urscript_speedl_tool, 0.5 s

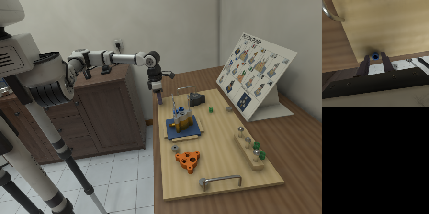R -84 466 839, 0 100 0, 8 0 -100, 33. Base. Camera 504, -9 52 85, 99 17 0

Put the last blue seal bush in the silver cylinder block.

speedl(in_tool([-0.001, 0.000, 0.003, -0.01, 0.00, 0.00]), a=5)
rq_move(226)
set_base([0.000, 0.000, 0.000])
